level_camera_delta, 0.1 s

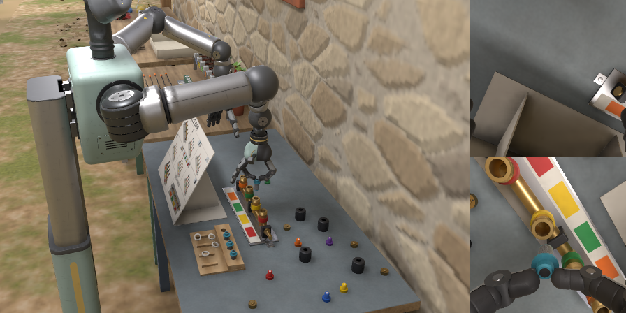R 73 859 1517, -3 100 0, -97 -3 25, 8, tips 0 -16 129, 23 79 145, 0 10 130, -23 79 145. L -43 805 1844, 1 100 0, 64 0 -77, 126, tips 0 76 145, 23 -74 147, 0 -74 147, -23 -74 147. Base. Camera 1006, 0 45 89, 100 0 0

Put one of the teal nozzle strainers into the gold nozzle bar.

R484504541500500500492t500504497i500500500m500493496r500500500 L500500500
